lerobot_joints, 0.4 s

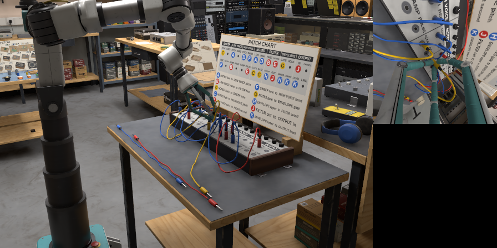R joints 102 19 -126 96 -117 77 -52, 601 -159 129, 46 -42 -78, 57 -54 62, 10, tips 0 -11 198, 12 5 198, -10 4 199. Torso joints 453. Base. Camera -19 -1448 607, 34 88 -34, 93 -37 -2
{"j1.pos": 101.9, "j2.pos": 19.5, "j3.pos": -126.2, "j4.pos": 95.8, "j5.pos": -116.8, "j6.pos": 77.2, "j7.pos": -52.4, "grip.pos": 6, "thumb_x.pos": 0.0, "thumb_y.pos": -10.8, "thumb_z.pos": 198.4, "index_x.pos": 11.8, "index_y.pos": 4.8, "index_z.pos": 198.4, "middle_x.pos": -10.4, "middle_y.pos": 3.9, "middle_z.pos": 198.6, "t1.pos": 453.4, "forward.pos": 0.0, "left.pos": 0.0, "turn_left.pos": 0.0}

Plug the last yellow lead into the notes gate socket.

{"j1.pos": 100.6, "j2.pos": 19.0, "j3.pos": -126.5, "j4.pos": 94.4, "j5.pos": -117.6, "j6.pos": 76.5, "j7.pos": -52.3, "grip.pos": 0, "thumb_x.pos": 0.0, "thumb_y.pos": -6.8, "thumb_z.pos": 197.4, "index_x.pos": 3.8, "index_y.pos": 1.8, "index_z.pos": 196.4, "middle_x.pos": -1.4, "middle_y.pos": 0.9, "middle_z.pos": 196.6, "t1.pos": 453.4, "forward.pos": 0.0, "left.pos": 0.0, "turn_left.pos": 0.0}
